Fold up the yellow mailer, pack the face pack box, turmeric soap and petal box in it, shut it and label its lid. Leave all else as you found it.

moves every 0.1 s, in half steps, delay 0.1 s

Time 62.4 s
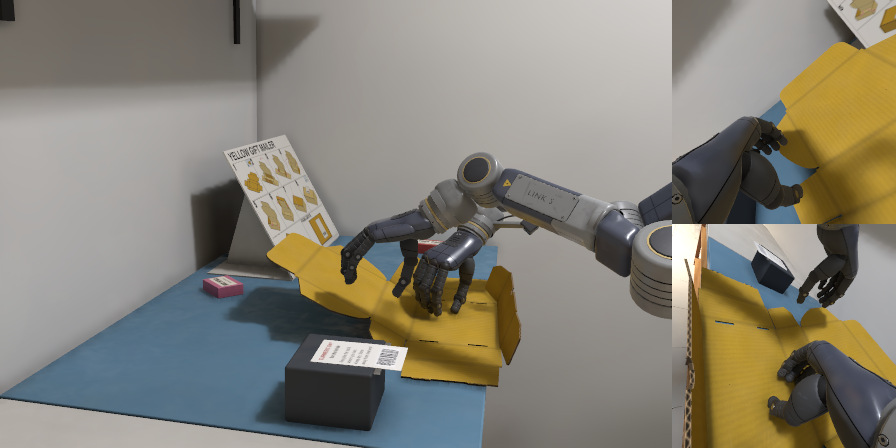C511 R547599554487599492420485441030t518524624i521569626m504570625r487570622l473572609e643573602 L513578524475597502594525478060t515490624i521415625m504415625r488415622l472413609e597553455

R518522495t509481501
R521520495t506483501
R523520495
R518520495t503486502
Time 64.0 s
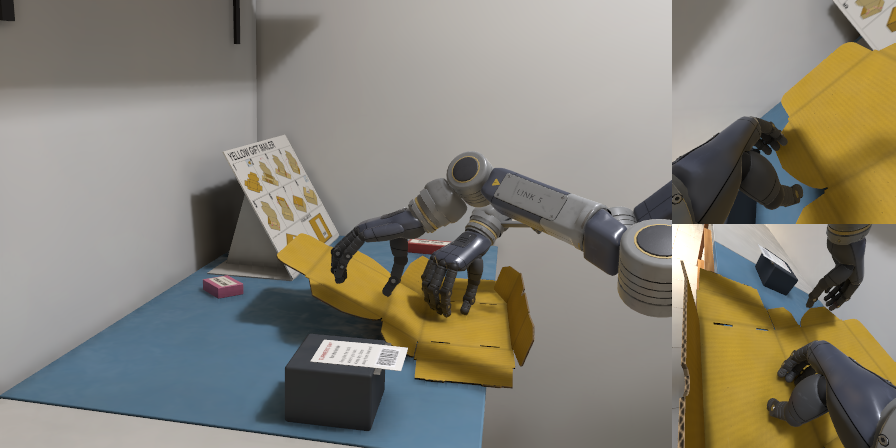C511 R551599553489599492420486441033t517522625i521569626m504570625r487570622l473572609e642578606 L508578525475597502594525479060t515490624i521415625m504415625r488415622l472413609e593553457

R532522495t495495501 B514496503
R532522495500502500500t495495500 B514496503
R530522496t494495500 B514496503
R531522493 B515496503
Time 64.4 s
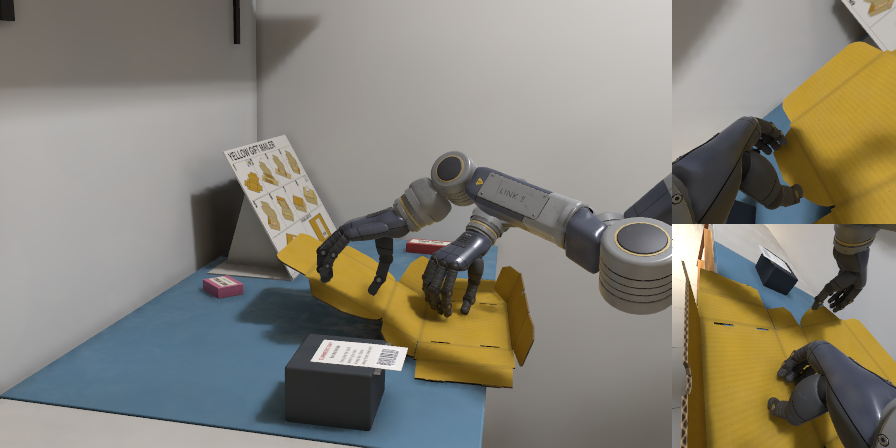C511 R551599553489599492420486442031t517523624i521569626m504570625r487570622l473572609e639581609 L502578527475597502595525480060t515490624i521415625m504415625r488415622l472413609e588553459

R531520493e525518503 B515496504
R528520496500502500500t494495501 B514496504
R526520496t494496501 B513496503
R526520496 B512497502
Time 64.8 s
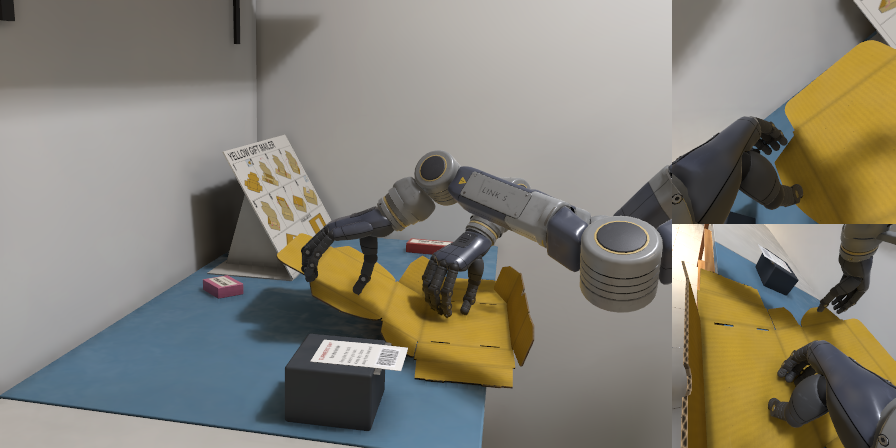C511 R551599553489599491420486441031t516523625i521569626m504570625r487570622l473572609e636583612 L496578528475597502595525481060t515490624i521415625m504415625r488415622l472413609e582553461

R522522499t494497500 L500500500 B511497502
R518522499t493496500 B510497502
R514520500t493496500 B508498502
R510520501 B506499502
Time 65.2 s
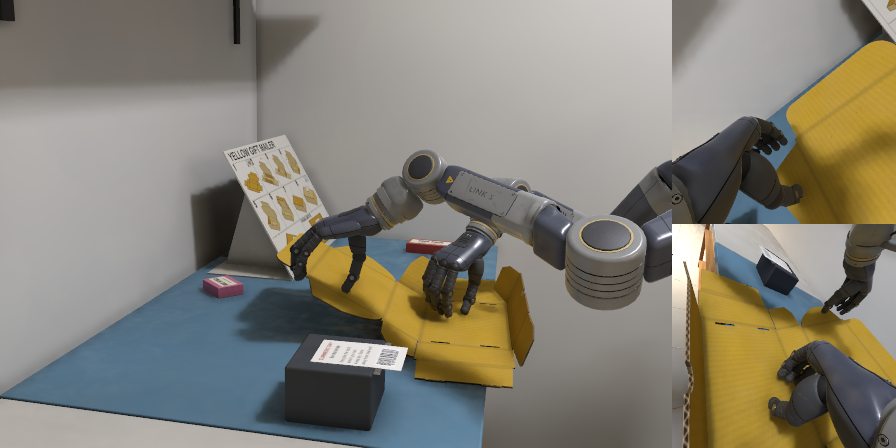C511 R551599553489599491420486441031t516523624i521569626m504570625r487570622l473572609e634585614 L492578529475597501595525482060t515490624i521415625m504415625r488415622l472413609e579553463

R506520501502502502500t492497501 B504499501
hold
R501520504t492499501
Rt492499500
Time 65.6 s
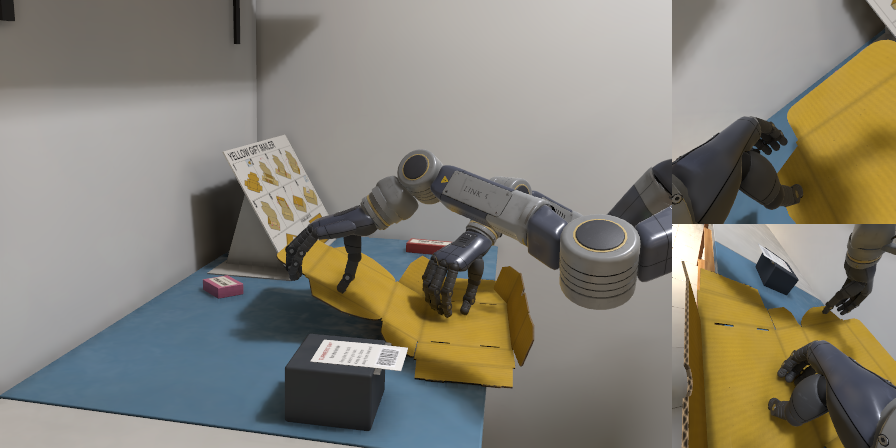C511 R551599553489599492420486442031t516524625i521569626m504570625r487570622l473572609e633586614 L491578529474597501595525482060t515490624i521415625m504415625r488415622l472413609e578553463

hold
hold
R500500500500500500500 Lt513512500i500511500m500510500r500510500l499504500
Lt513514501i502506502m499507503r498509502l498514502
Rt498499500 Lt512520498i502513499m500512498r498514498l498514502
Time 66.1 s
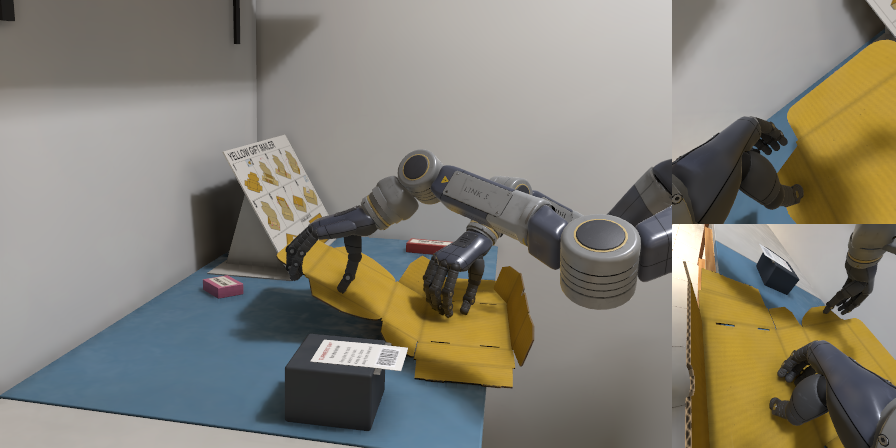C511 R551599553490599492420488442031t510523625i521569626m504570625r487570622l473572609e633586614 L491579529475597501595525482061t522497625i521421625m504420625r488420622l472416610e578553463

Rt503501500 Lt512522493i501513498m500513496r499514497l499514501
Rt504502500 Lt512522490i499514497m501514496r501514496l500513499
Rt505501500 Lt511519489i499511498m500511497r501512497l502513499
Rt505501499 Lt510512491i499510498m500510498r501511497l503512498
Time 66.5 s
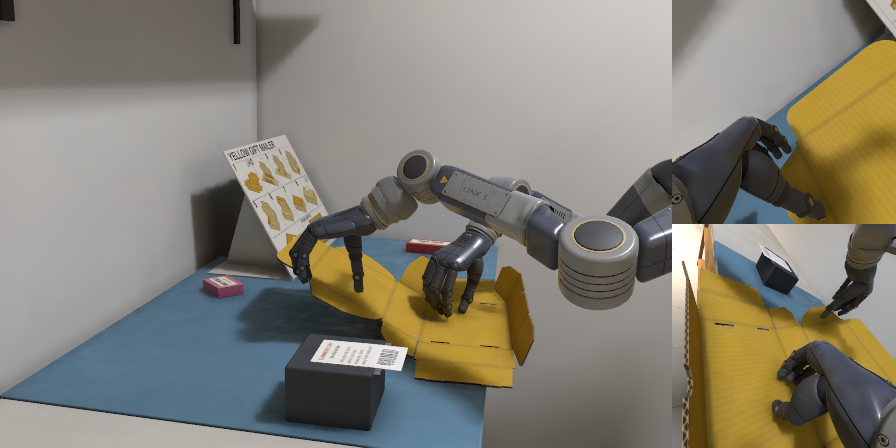C511 R551599553489599492420487442030t512524625i521569626m504570625r487570622l473572609e633586614 L491578529474597501595525482072t538523617i522436624m504436623r487437619l470435611e578553463

Rt504501499 Lt510506494i499510498m500510497r501510497l504511497
R502500500 Lt508503496i499510497m501510497r502510497
Lt510501496i499510497m501510496r502509496l502505497
Rt499500501 Lt513500495i499510497m501509497r501507497l502504497
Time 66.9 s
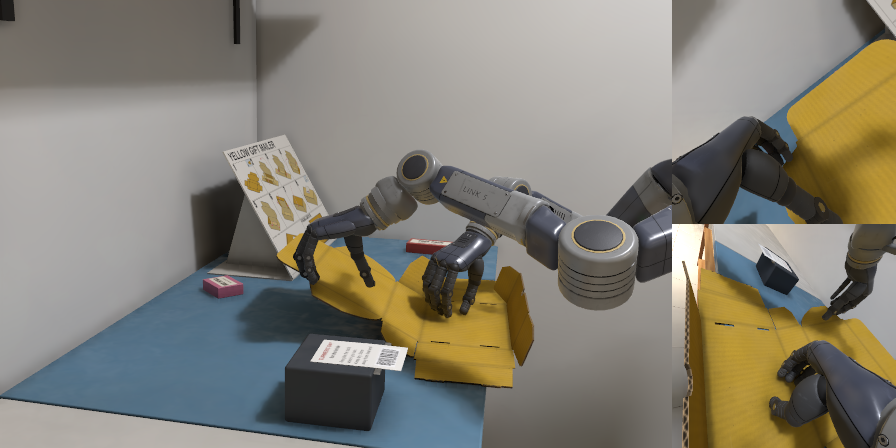C511 R551599553489599492420487441029t516525624i521569626m504570625r487570622l473572609e634586614 L491579529475597501595525482068t549532610i521449621m504448619r488451615l474448608e578553463

Lt514499495m500506498
Lt514499494l502503497
Lt514501491i500501499l501503498
R500506500t499499500 L488492504501502494500t509504491l501502498
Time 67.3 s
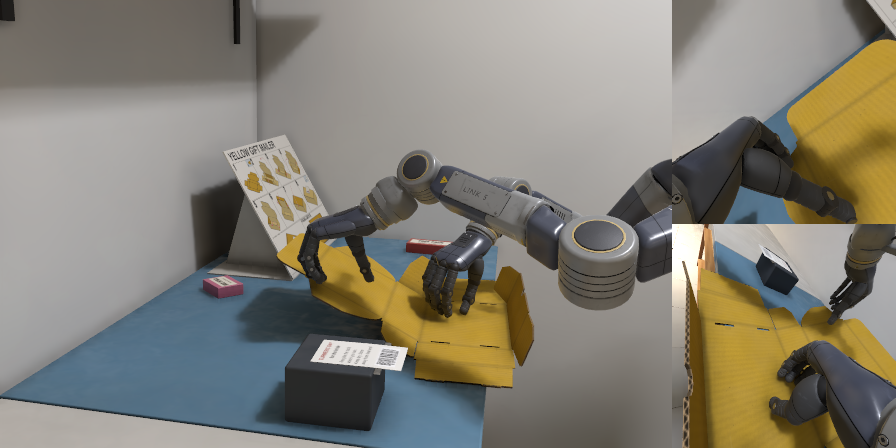C511 R551599553489599492420487441029t515525625i521569626m504570625r487570622l473572609e633586614 L491579529475597501595525482053t568524606i520457618m505456616r489456613l477452604e578553463

R502518500 L463476511501504482500
R502524500 L454476517501504480500
L462492516
L469514508501502496500
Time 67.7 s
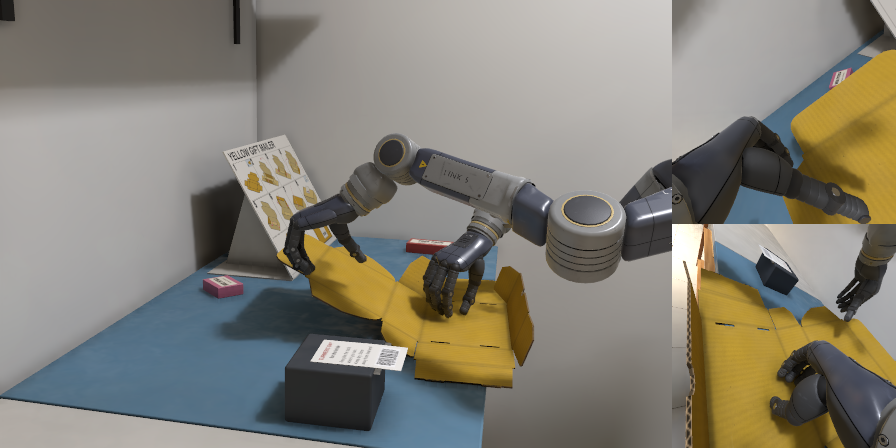C511 R552599553489599492420486442028t515526624i521569626m504570625r487570622l473572609e634586614 L484575532486599503597515480058t574529598i520457618m505456616r489456613l478453602e575544475

L472534504
Rt499497501 L480544503
L492544501
R500522500t499497501 L506534497
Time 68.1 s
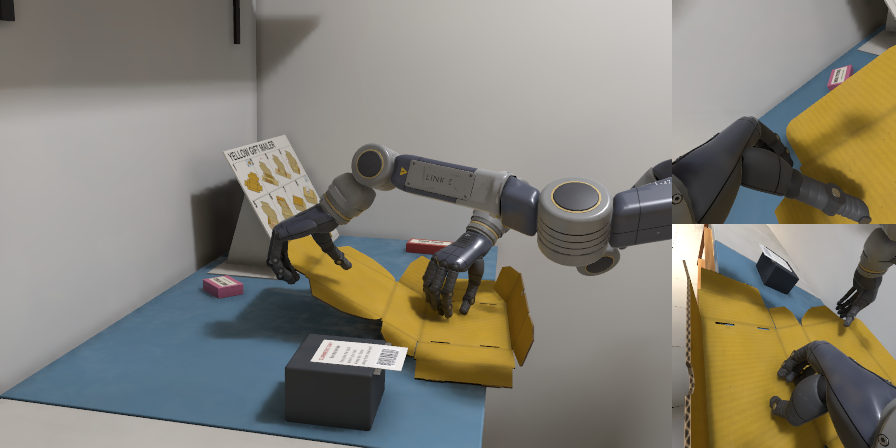C511 R551599553489599492420487442028t515526624i521569626m504570625r487570622l473572609e633586614 L479582533487599503597513479058t574529598i520457618m505456616r489456613l478453602e575545480

Rt499496501 L521524495
L531514492
Rt498496501 L535508493500500502500
Rt498496501 L534492495501504508500e507518452
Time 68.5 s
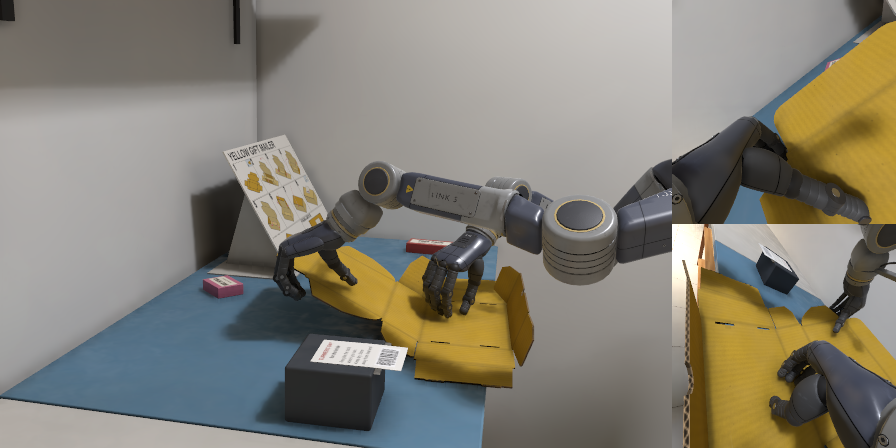C511 R551599553489599492420487442029t516525624i521569626m504570625r487570622l473572609e633586614 L484587531486599503597514479058t574529598i520457618m505456616r489456613l478453602e577552473

Rt498496501 L532470497505508518500
Rt498495501 L540448494508512525500
Rt497495501 L551434491508514529500
L563428487508516529500i501500500
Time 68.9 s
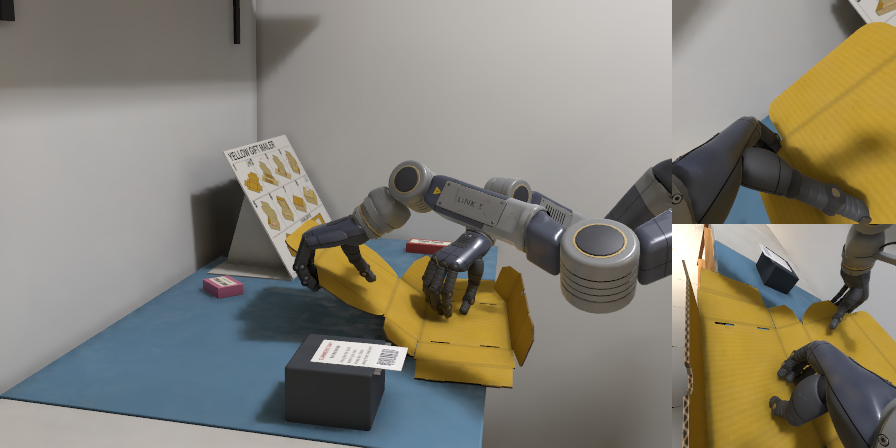C511 R551599553490599492420487442029t516525624i521569626m504570625r487570622l473572609e633586614 L492578530471595508592530474058t574529598i520457618m505456616r489456613l478453602e580557458

L575432485510520527500e536528424
L584442482510522525500e542528425
L592456481509524519500i500501500e549532432
Rt497495502 L590472481508526515500i499501499e556532437
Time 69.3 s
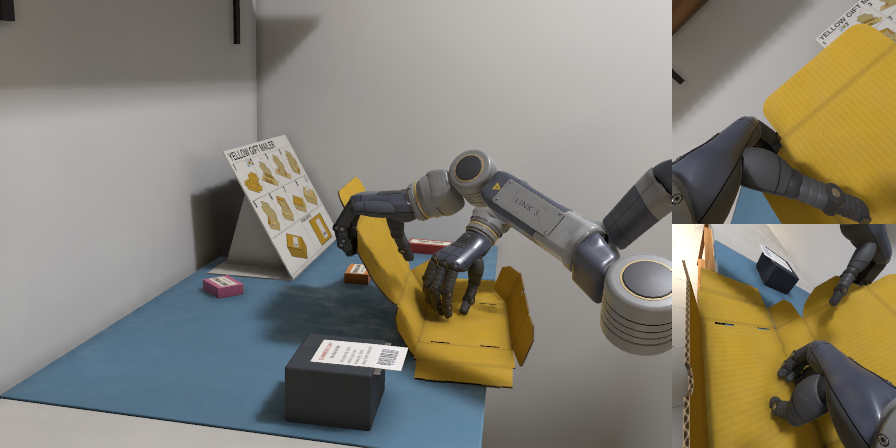C511 R551599553490599492420487442029t515525624i521569626m504570625r487570622l473572609e633586614 L509564527454586521579550464058t574529598i521456618m505456616r489456613l478453602e590564441

L584492482506526511500i499502499e559532443
Rt497494502 L576502483505524507500i499502499e557528449
Rt497494501 L568504484505522505500e556522456
L549504489505516503500e542512468
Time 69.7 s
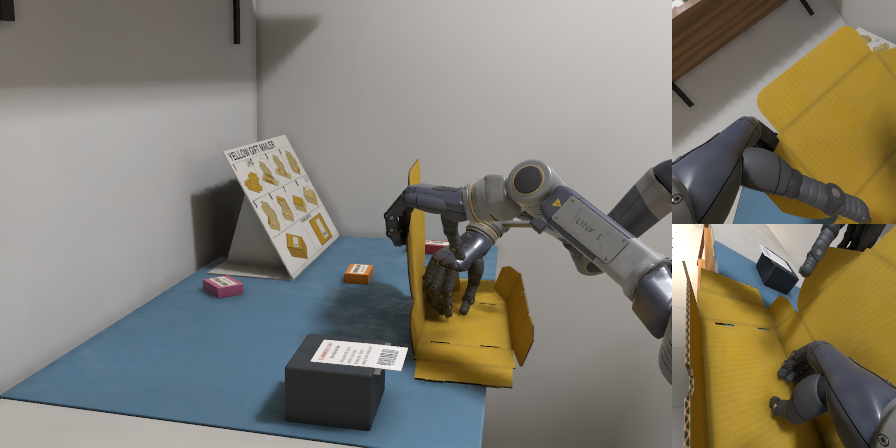C511 R551599553489599492420487442029t515525625i521569626m504570625r487570622l473571609e633586614 L527561523452581534566559454058t574529598i520456618m505456616r489456613l478453602e603571430

L524504497i500503498
Rt498493501l499501500 Li500505497
Li500506496
Rl498502500 Li500506496
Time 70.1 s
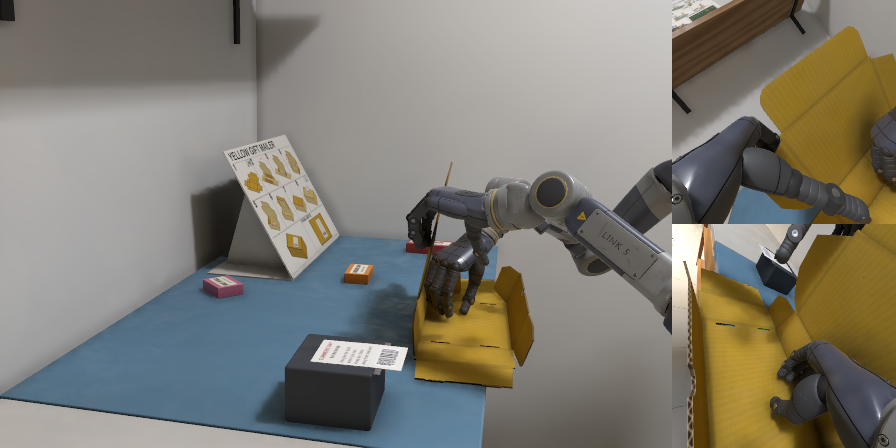C511 R552599553489599492420486442029t514526625i521569626m504570625r487570622l474571609e634586614 L532562522452580537563560451058t574529598i520456618m505456616r489456613l478453602e606572428

Rt498492501 L497502496503500493500t469483522i502461507m499465509r498464509l495465508
Rt499492501 L493502491514496484500t444464527i501445506r499464509l495467508
Rl498502500 L490500487523494475500t452468521i501447502m500472506r500471506l497470503
L488500488526494472500t475479506i499467495m501486501r500487500l500487498
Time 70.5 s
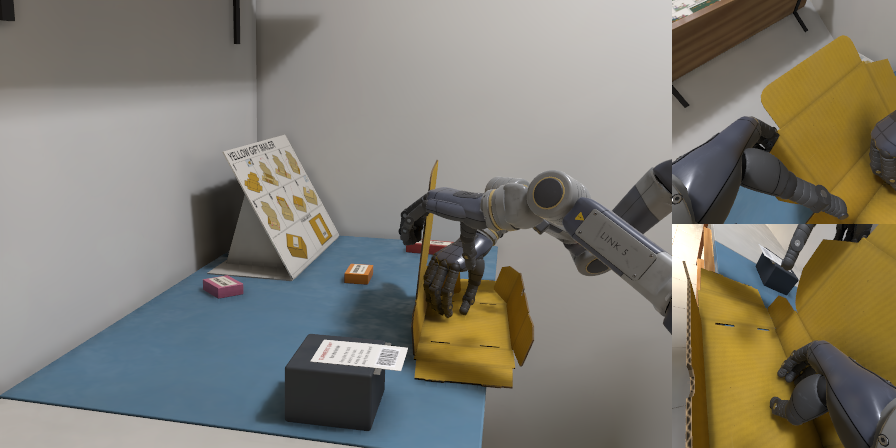C511 R551599553489599492420486442030t515525625i521569626m504570625r487570622l472572609e633586614 L531562521459581542569558457072t533506624i521414625m503425625r487424622l473423611e606572428

Rl500499500 L490500487526494472500t489491499i499486496r500493500l500492499
Rl501499500 L492502487526492470500i500508501m500495499l500496499
L496506486524492472500i500520504
L501508490523494475500i500519504e512510500
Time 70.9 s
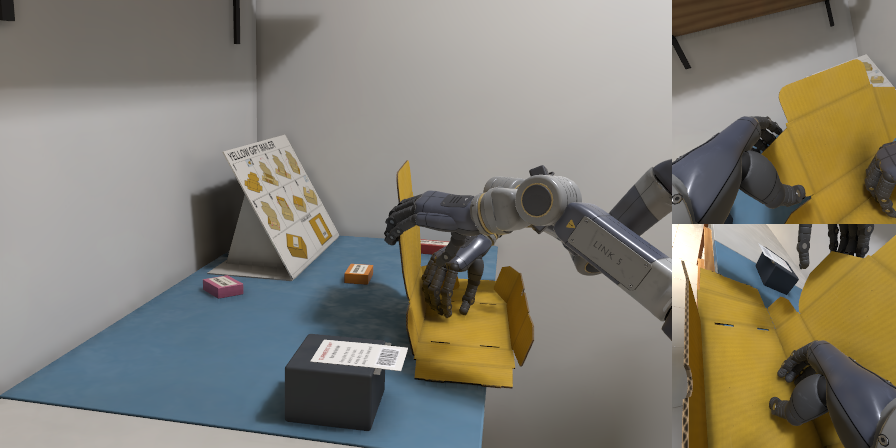C511 R551599553489599492420487442030t515524625i521569626m504570625r487570622l472572609e633586614 L530562519474578557583548472069t516491625i521400622m504414625r488415622l473413609e608574429

L501512492525494474500i500513502m500501500e514512500
Rt498493500 L505518493526494472500i500508501
L507520493526494470500i500506500
L505520495526494472500i500505500
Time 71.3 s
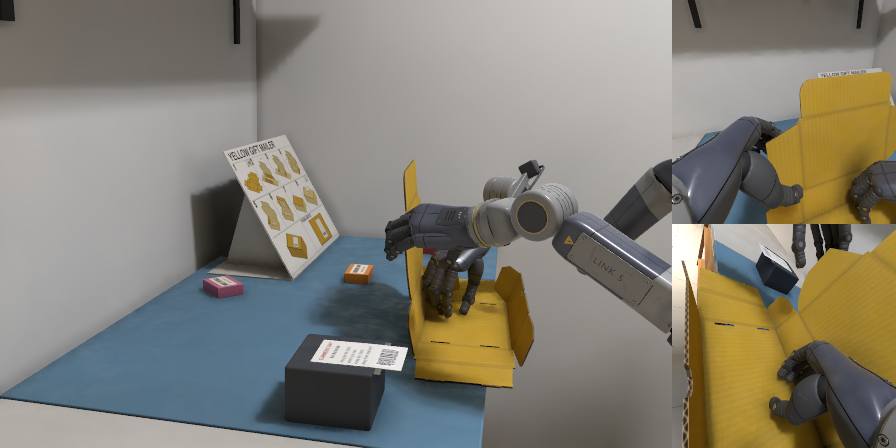C511 R551599553490599492420487442030t515524624i521569626m504570625r487570622l473572609e633586614 L531565517487570571593534484060t515491624i521416625m504415625r488415622l473413609e612578430

Rt497493501 L506520497524494472500i500503500
L508518499523494475500
Rt497493502 L508518499521494477500
L510524501519494477500i500500501
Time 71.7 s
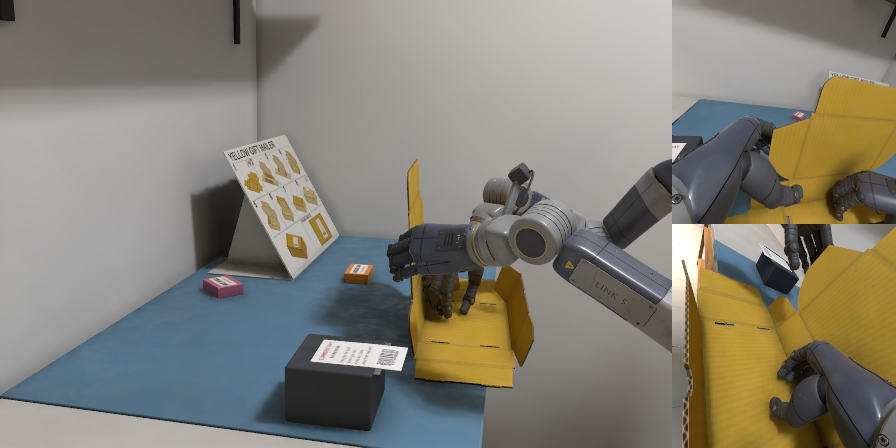C511 R551599553489599492420487442030t515524623i521569626m504570625r487570622l473572609e633586614 L533569517496557582598516493059t515491624i521418625m504415625r488415622l473413609e616584432

L511530505514496484500i500500501e521520509
L509536509507500493500e521518509
L506536511i500501499e518518512
L506530511e514514510
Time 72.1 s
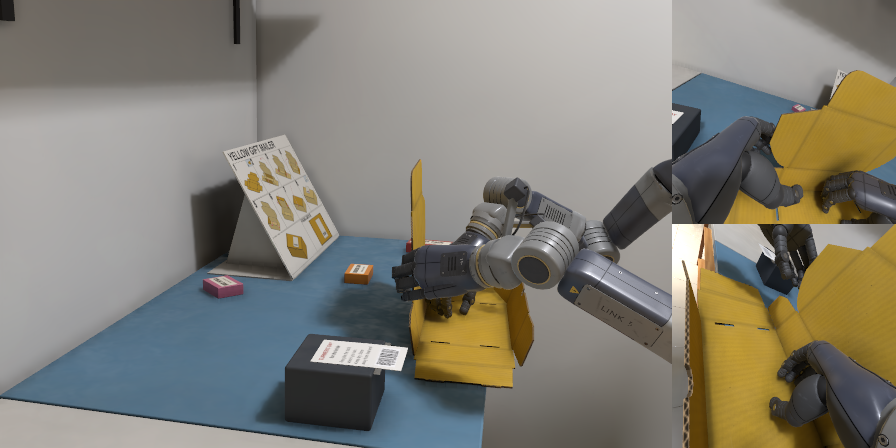C511 R551599553489599492420487442030t515524624i521569626m504570625r487570622l473572609e633586614 L535575518500549587600507496060t515491624i521416626m504415625r488415622l473413609e621588435

L504532514498502502500
L503542520499504506500i500501500
L501546524500506516500
L502546526498508529500
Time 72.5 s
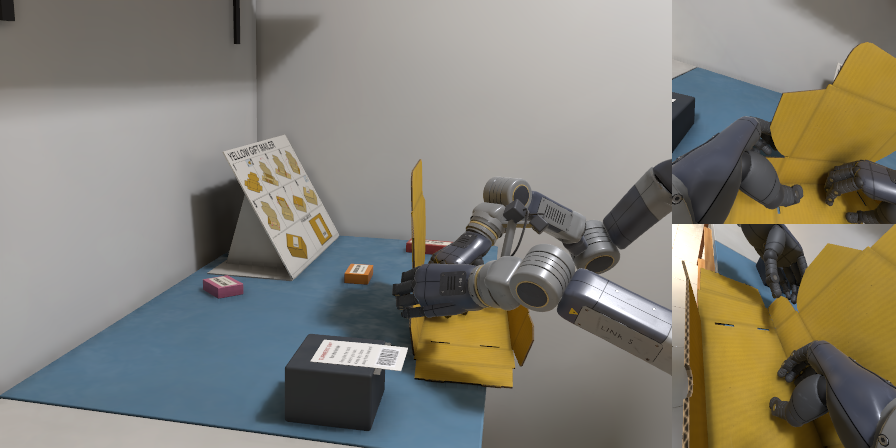C511 R551599553489599492420487442030t515524624i521569626m504570625r487570622l473572609e633586614 L535584521500550587599511494060t515491624i521416625m504415625r488415622l473413609e625593439

L501540522495508535500
L503530518493506537500
Rt497494502 L502520514491502538500
L502514512491500536500i501500500e520514515
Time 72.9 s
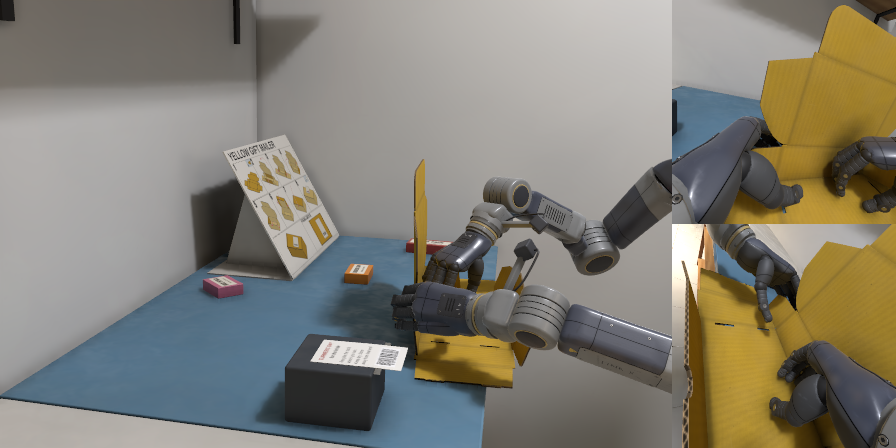C511 R551599553490599492420487442030t515524624i521569626m504570625r487570622l473572609e633586614 L535591524491551585593536489060t515491624i521416625m504415625r488415622l473413609e631598444

L501510510492500525500e512508510
Rt498494501
hold
Rl499501500 L503500510498502502500
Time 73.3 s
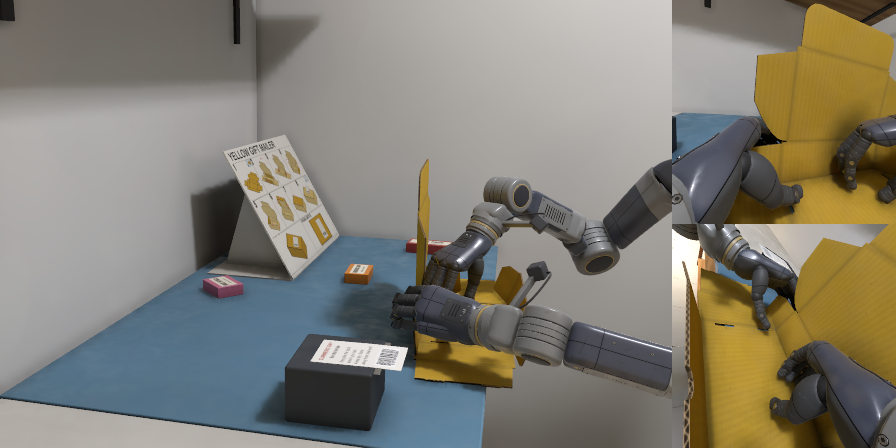C511 R551599553489599492420487442030t514524625i521569626m504570625r487570622l473571609e633586614 L534593525483552583587548488061t515491624i521415625m504415625r488415622l473413609e633599446

hold
Li501502500
Rt499494500
Rl499501500 Lt498513500i500511500m500498500
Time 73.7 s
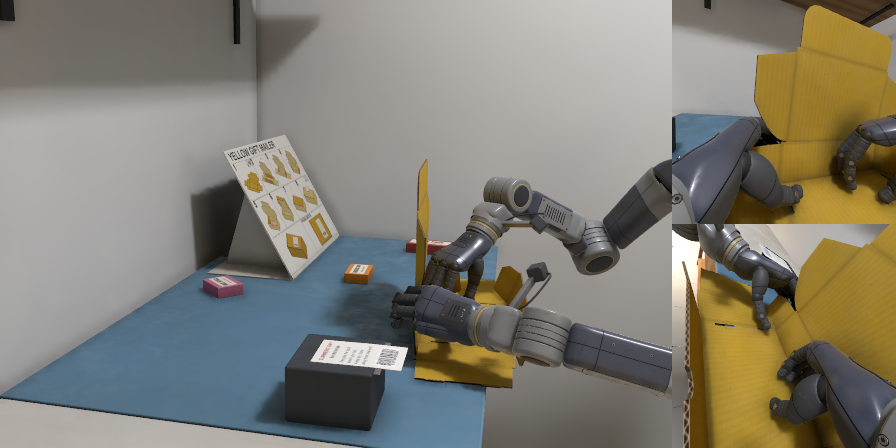C511 R551599553489599492420487442030t514524625i521569626m504570625r487570622l473571609e633586614 L534593525482552584587548488060t515491624i521415625m504415625r488415622l473413609e633599446

hold
Rl499501500 Lt498512499i501509500
Li501505500
Lt499503500i501504500
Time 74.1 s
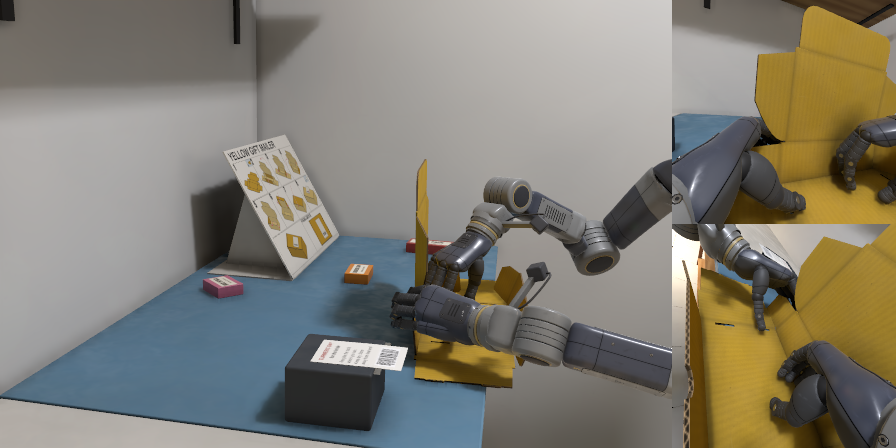C511 R551599553489599492420487441030t515524624i521569626m504570625r487570622l473572609e633586614 L534593525483552584587548488070t513504624i521424625m504413625r488415622l473413609e633599446

Li500504500
hold
Rl498501500
hold
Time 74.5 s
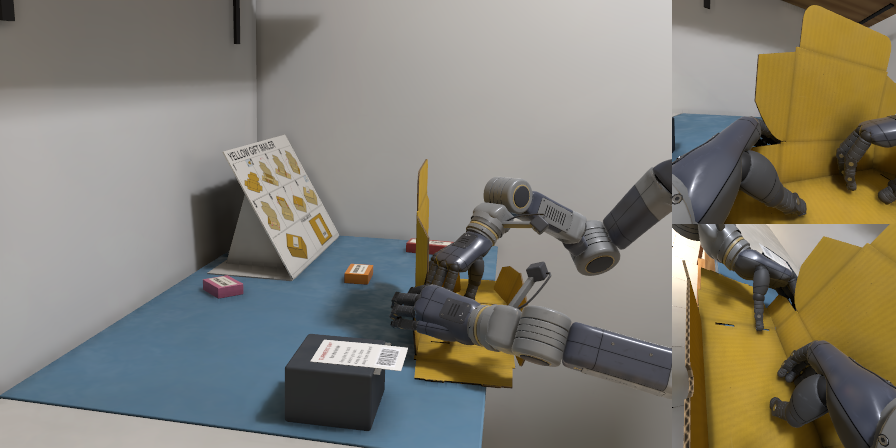C511 R551599553489599492420487441029t515525624i521569626m504570625r487570622l473572609e633586614 L534593525483552584587549488072t512506624i521425625m504413625r488415622l473413609e633599446

Rt499495502
hold
Rt500495502
R500524502
L505506509
L506514513498500500500
Rt500494501 L504520516
R500522502l498502500 L504526516
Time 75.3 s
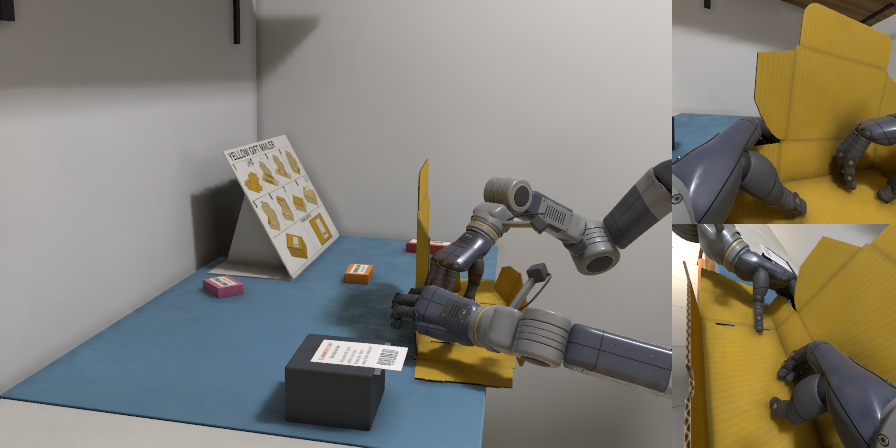C511 R551599553489599492420487441029t514525625i521569626m504570625r487570622l473572609e633586614 L534594526482552584587548489070t515505625i521425625m504413625r488415622l473413609e633599447

R499512504 L504526514t496503499
R497496507t501494501 Lt491507497
R503470510498502502500 Lt487508497
R514440510497504505500t501497500 Lt483509496
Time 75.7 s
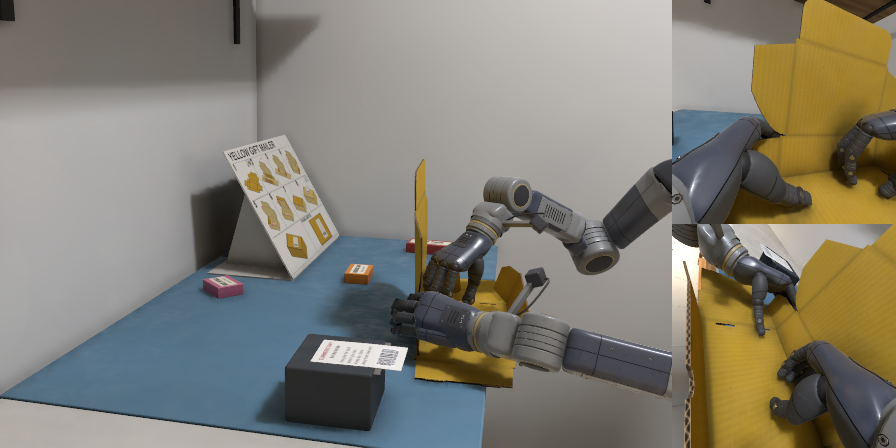C511 R551598553490599493420487442033t515521625i521569626m504570625r487570622l472572609e633585614 L534596526483552584588547488067t523501625i521425625m504413625r488415622l473413609e633599447

R522422515497506505500t500503499l500499500e491478520 Lt480511496
R523418523497510505500t500504499l501499500e491476523
R520424527495510507500t500504499e495480521
R516438526495508507500
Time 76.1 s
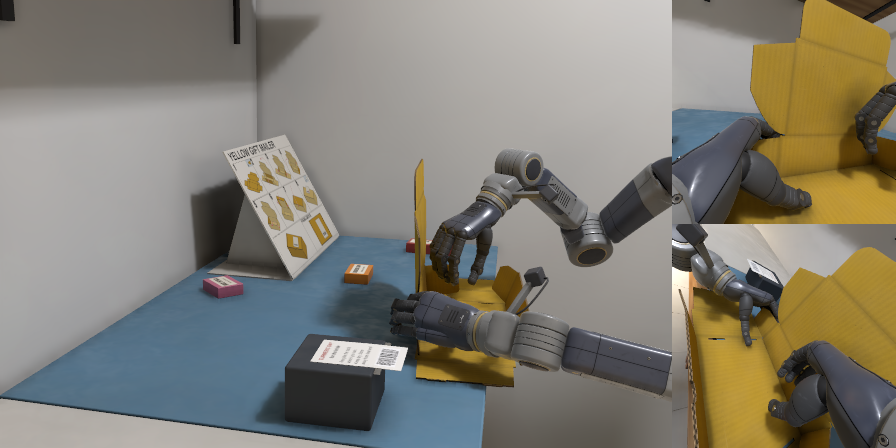C511 R555581557485598491417482447031t515523625i521569626m504570625r487570622l472572609e631581619 L534596526483552584588547489067t521502625i521426625m504413625r488415622l473413609e633599447

R511458519496506503500
R503482510
R501498504500502500500
hold
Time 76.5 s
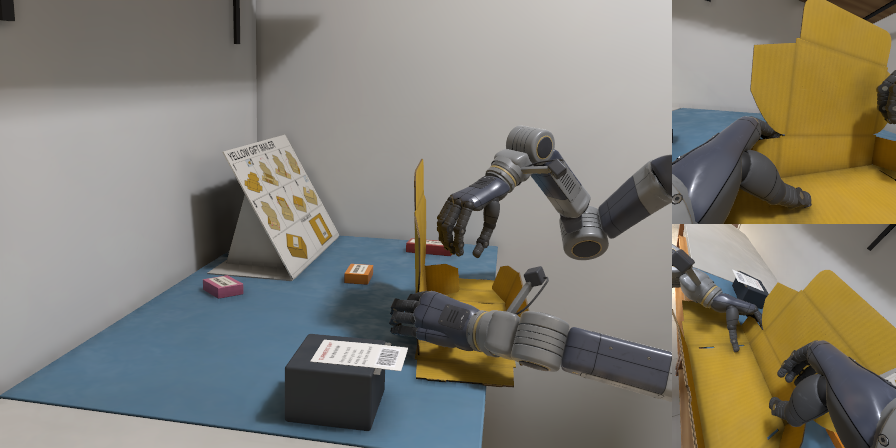C511 R557574560482598489416479450030t515524624i521569626m504570625r487570622l472572609e631579620 L534596526483552584588546489067t521502626i521427625m504413625r488415622l473413609e633599447

R502500500
hold
L505518509
L505522509
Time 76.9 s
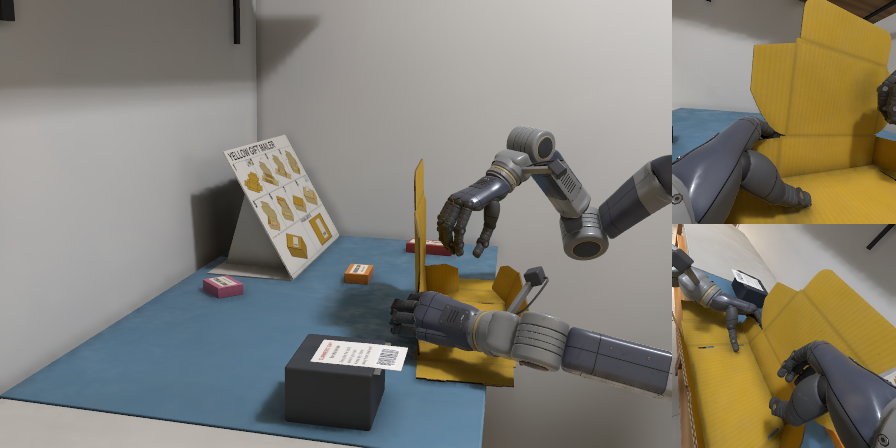C511 R557574560482598489415479451030t515524624i521569626m504570625r487570622l472572609e631579620 L534596526483552584588547489066t522501626i521427625m504413625r488415622l473413609e633599447

L506526511
L506528511
Lt480506497
Lt474512494
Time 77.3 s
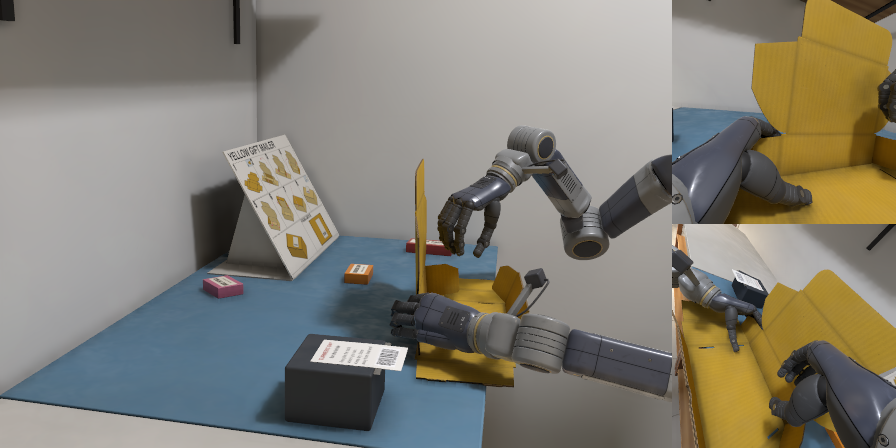C511 R557574560482598489415479451030t515524624i521569626m504570625r487570622l472572609e631579620 L534596526484552584588546489065t524499626i521426625m504413625r488415622l473413609e634599447

Lt473515493
Lt472517492
Lt472519492
L502524514
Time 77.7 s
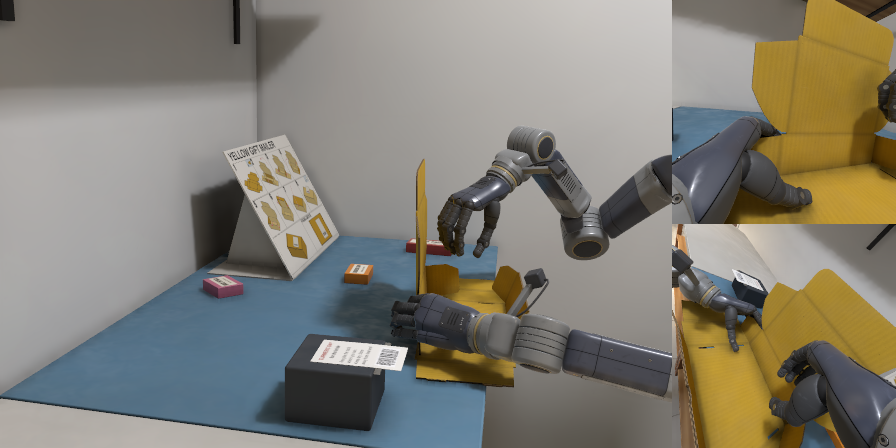C511 R557574560482598489415479451030t515524624i521569626m504570625r487570622l472572609e631579620 L534596526484552584588546489065t523500625i521426625m504413625r488415622l473413609e633599447

L500524514 B498500500
L496526515 B496499500
L494524515 B493499500
L490524516 B491499501
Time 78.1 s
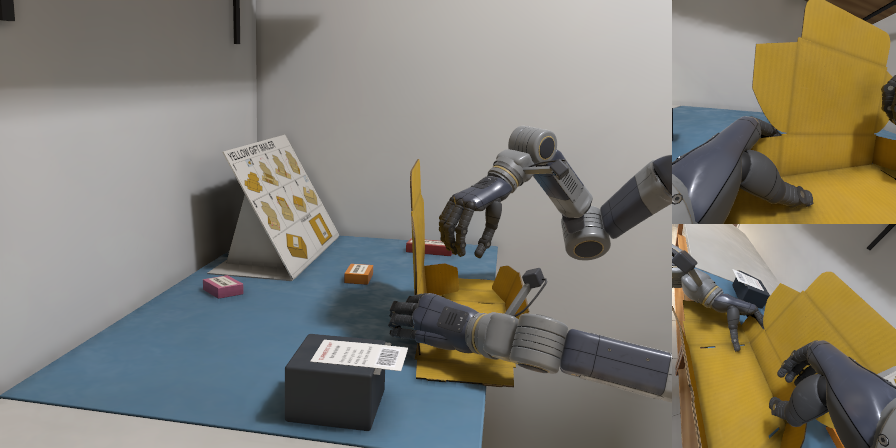C511 R559574560482598489415479451030t515524624i521569626m504570625r487570622l472572609e632579620 L534596526484552584588546489066t524501626i521427625m504413625r488415622l473413609e633599446

L486524516 B490499501
L482524517 B488499501
L478524517 B487498501
L478524515 B486498500
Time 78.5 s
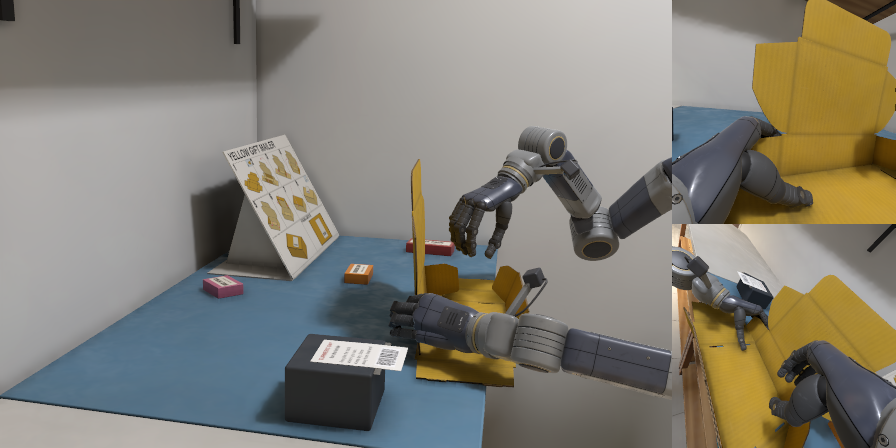C511 R564574559482598489416479451030t515524624i521569626m504570625r487570622l472572609e637579619 L534596526484552584588546489066t523501626i521427625m504413625r488415622l473413609e633596445

L476524518 B485498500
L476526518 B485498501
L476526518 B485498501
L476524518495502509500 B485499501
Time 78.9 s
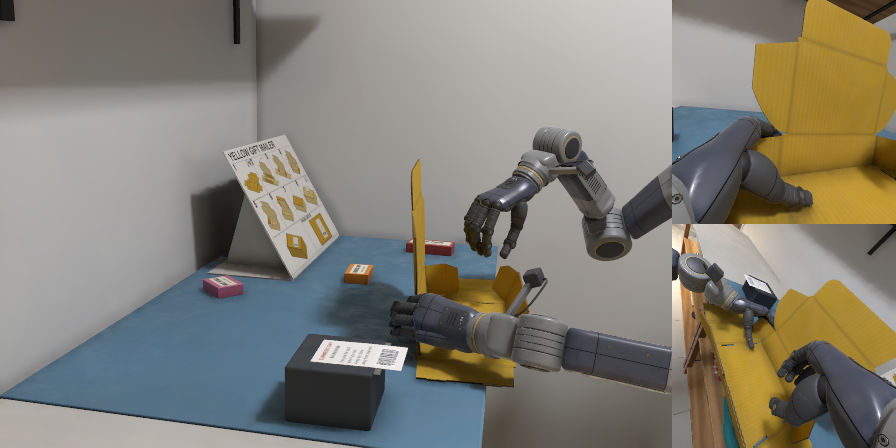C511 R571574559482598489416479450030t515524624i521569626m504570625r487570622l472572609e644579619 L534596526484552584588546489066t523501625i521427625m504413625r488415622l473413609e633594445

L478526517 B486499501
L480526517 B487498501
L482524515 B488498501
L486524516 B490499500
